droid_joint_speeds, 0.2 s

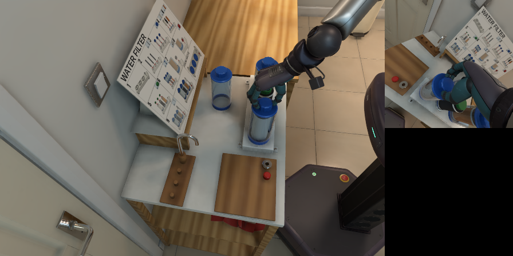R joints 75 49 79 135 72 -33 -109, 431 -4 219, 0 0 -100, 99 17 0, 36, tips 15 21 124, 24 71 125, 7 72 125, -9 40 61, -21 40 55. Torso joints 800. Base. Camera 484 546 868, 19 -54 -82, -98 -20 -9

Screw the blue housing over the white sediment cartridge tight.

[-0.71, -0.10, -0.03, 0.03, 0.05, -1.30, 1.87, 0.78, 0.000, 0.000, 0.000, 0.000, 0.000, 0.000, 0.000, 0.000, 0.000, -0.002, 0.000, -0.013, -0.004, 0.000, -0.006, -0.001, 0.000, 0.000, 0.00]
